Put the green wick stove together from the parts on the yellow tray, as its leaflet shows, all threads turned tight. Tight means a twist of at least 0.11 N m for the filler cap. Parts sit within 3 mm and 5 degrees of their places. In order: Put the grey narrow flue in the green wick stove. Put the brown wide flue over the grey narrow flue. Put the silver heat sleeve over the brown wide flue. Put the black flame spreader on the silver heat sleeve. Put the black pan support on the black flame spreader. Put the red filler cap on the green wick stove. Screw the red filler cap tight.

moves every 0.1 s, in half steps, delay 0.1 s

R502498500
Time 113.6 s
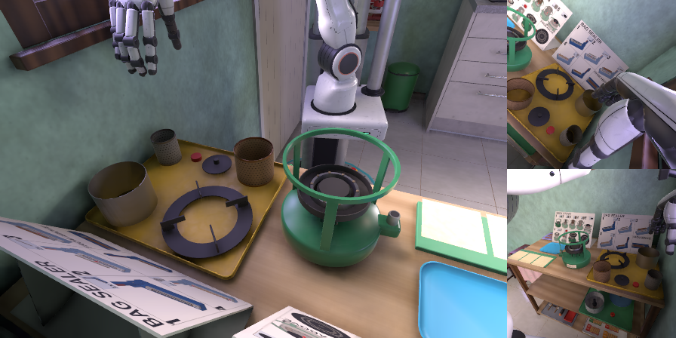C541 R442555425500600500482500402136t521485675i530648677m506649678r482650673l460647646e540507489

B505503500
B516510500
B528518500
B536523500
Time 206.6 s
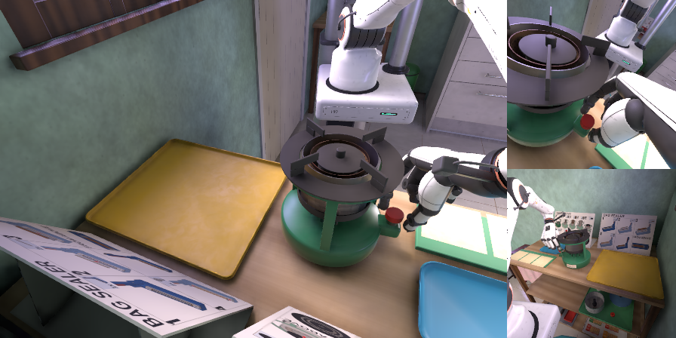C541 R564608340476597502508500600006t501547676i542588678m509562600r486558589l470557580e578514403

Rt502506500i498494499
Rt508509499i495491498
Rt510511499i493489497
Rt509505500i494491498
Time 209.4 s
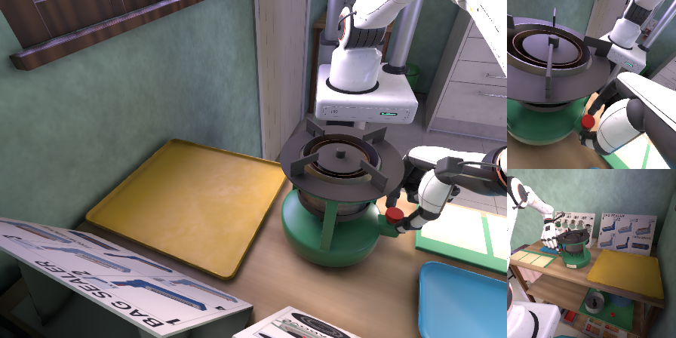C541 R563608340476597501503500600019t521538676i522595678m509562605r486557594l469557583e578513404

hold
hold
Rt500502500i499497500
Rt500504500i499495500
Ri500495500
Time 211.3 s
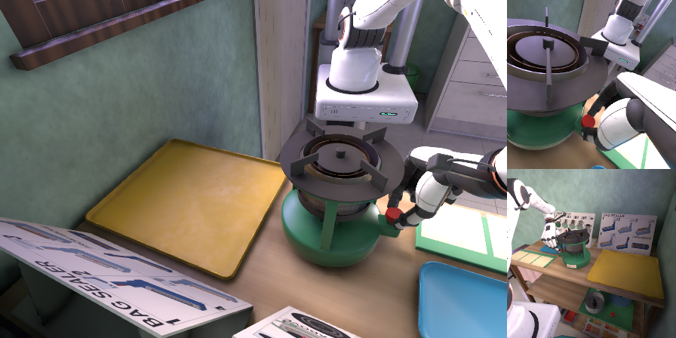C541 R563608340475597504515500599009t519546676i521591678m510561596r486558585l470557577e577515402

R502498500498520500500t508535486m500501496r499501497l500501497
R502498500498518498500
R502498502500514498500
R502498502500510500500t510535487m500502498r500502498l500501499
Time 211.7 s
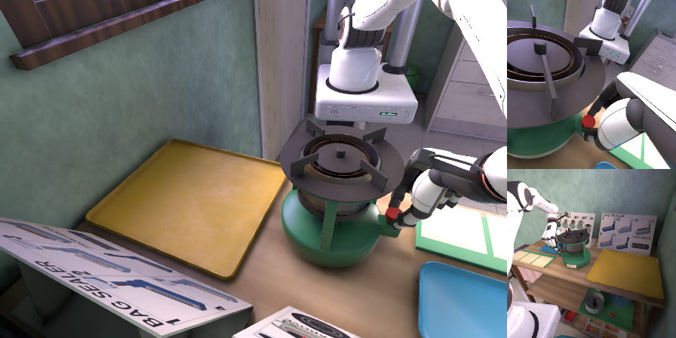C541 R563608340476597507528500596009t517546676i521591678m510562591r486559581l469559573e574517401

R502498500498508500500
R502498500498506498500
R502498502500506498500
R500498502500500500500
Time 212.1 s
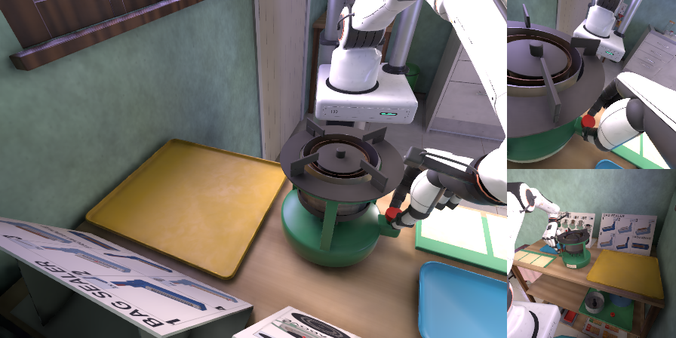C541 R563608340477597508533500594011t518546676i521591678m510564589r486560580l469560572e573518401

hold
Rt511535487i506465487r499501499
hold
hold
Rt508527491i504473491
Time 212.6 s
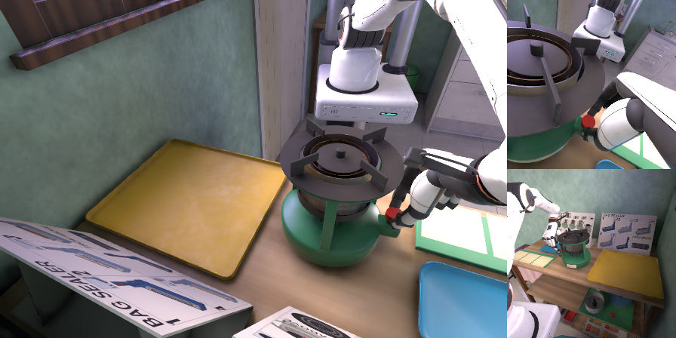C541 R563608340477597508533500595011t518545676i521591678m510564589r485561579l469560572e573518401

R502498500t502509498i501491498
R504498501t500499500i500501500
R510496500500500500500t500499500i500501500
R528488494500494500500t500498500i500501500
R546480487500486500500t500498500i500502500
R556470485498474500500t500493500i500505500m500500503r500499502l500499502
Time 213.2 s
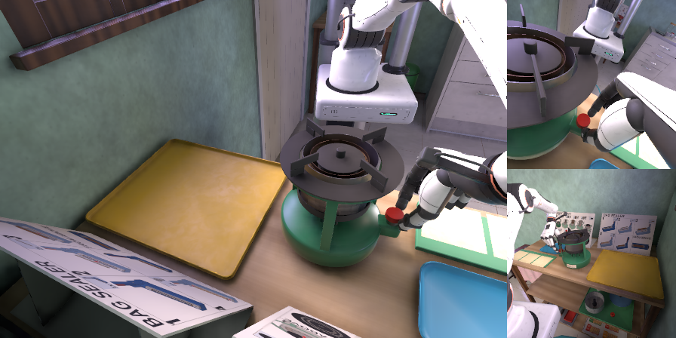C541 R567607339477597507530500596014t518543676i521593678m510564589r485561579l469560572e575518400

R558464486500466500500t502488500i500510500m500498507r500498506l501497504
R558458486500464500500t502487500i500511500m500496508r500498505l501497508
R554460485500464500500m499498511r500498509l501499504
R548462488500468502500t501495500i500503499m499500509r500500506l500500502
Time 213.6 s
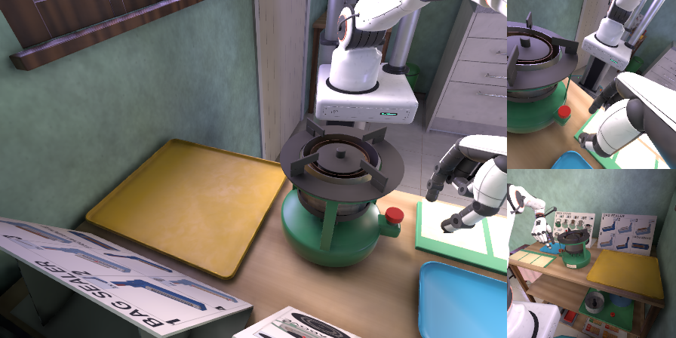C541 R580599335476597501505500600031t520531677i521604679m510561596r485559585l469557578e584518401

R539466490500474502500t501498500m499501507r500501505l501500502
R521480496500484500500r500500503l500500504
Rm500500502r500500503l501500502
Rr500499502l500500502
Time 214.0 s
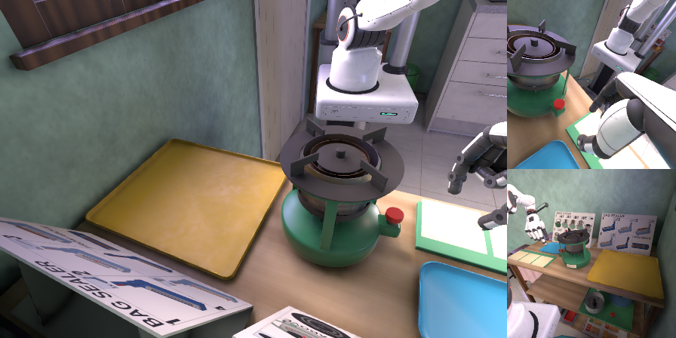C541 R587593332476597497488501599034t521528676i521605678m509561604r486558592l469557581e590518402

Rr500499502l501500502
hold
Rl501499501
Rl501499501
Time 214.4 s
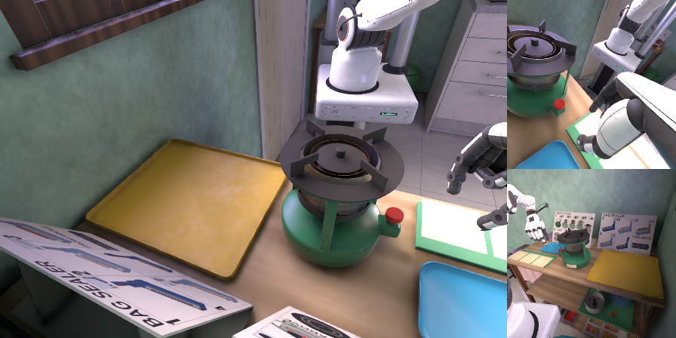C541 R587593332476597497489500599034t521528677i521605678m509561605r486557594l469557583e590518402

R497498504
hold
hold
hold
